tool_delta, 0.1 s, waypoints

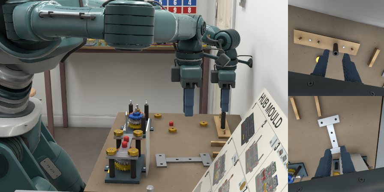R 111 335 1009, 0 100 0, 2 0 -100, 20. L 250 402 1247, 1 100 0, -9 0 -100, 30. Base. Camera 485, 0 28 96, 100 1 0

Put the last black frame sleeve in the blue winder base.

R500499500500500500500 L500500523501500499500 B500500500
